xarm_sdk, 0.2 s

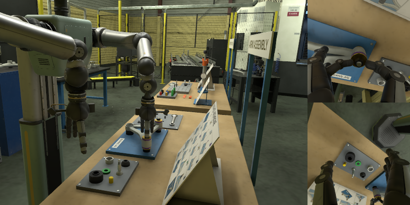R 374 -371 149, -1 0 -100, -71 71 1, 126, tips 0 -75 145, 23 74 147, 0 74 147, -23 74 147. L 531 -80 79, 0 -1 -100, 31 -95 1, 26, tips 0 24 129, 23 -79 144, 0 -20 131, -23 -80 144. Base. Camera 857 -1073 499, -28 93 -24, 96 29 3
right.set_servo_cartesian([374.3, -370.9, 148.6, 179.6, -0.2, -135.0])
right.set_gripper_position(850)
right.move_thumb(0.0, -75.3, 145.1)
right.move_index(23.0, 73.7, 146.7)
right.move_middle(0.0, 73.7, 146.7)
right.move_ring(-23.0, 73.7, 146.7)
left.set_servo_cartesian([531.5, -79.9, 78.9, 179.4, 0.1, 18.1])
left.set_gripper_position(174)
left.move_thumb(0.0, 23.6, 128.7)
left.move_index(23.0, -79.5, 143.7)
left.move_middle(0.0, -19.8, 131.0)
left.move_ring(-23.0, -80.5, 143.8)
base.move(0.0, 0.0, 0.0)

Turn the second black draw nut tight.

right.set_servo_cartesian([374.2, -371.2, 148.5, 179.6, -0.2, -135.0])
right.move_index(23.0, 73.6, 146.8)
right.move_middle(0.0, 73.6, 146.8)
right.move_ring(-23.0, 73.6, 146.8)
left.set_servo_cartesian([529.9, -80.6, 78.9, 180.0, 0.1, 45.6])
left.set_gripper_position(173)
left.move_thumb(0.0, 21.9, 128.8)
left.move_index(23.0, -97.5, 133.7)
left.move_middle(0.0, -21.0, 131.0)
left.move_ring(-23.0, -96.5, 133.8)
base.move(-0.1, 0.1, 0.0)
